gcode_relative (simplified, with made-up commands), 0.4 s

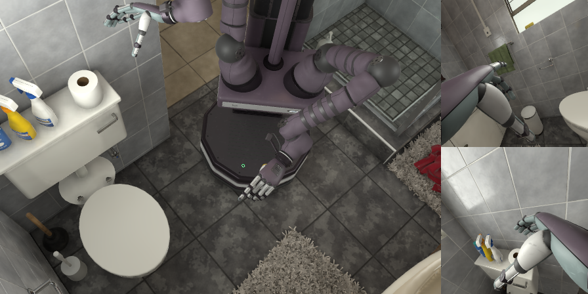R 324 -520 1286, 53 -62 -58, -70 -71 10, 114, tips 15 -24 137, 21 109 141, 4 109 141, -13 110 136, -28 111 118. L 590 -77 854, 39 -49 -78, -74 34 -58, 114, tips 15 25 137, 27 -159 110, 4 -62 141, -13 -62 136, -28 -65 121. Camera 1161 -208 2273, -46 1 -89, -8 99 5

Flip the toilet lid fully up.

T1 G91 G1 X-23.1 Y-32.7 Z1.9 A3.3 B4.3 C-10.8 S114.2
T2 G91 G1 X29.7 Y-51.8 Z-77.3 A3.4 B-6.4 C-10.8 S114.2
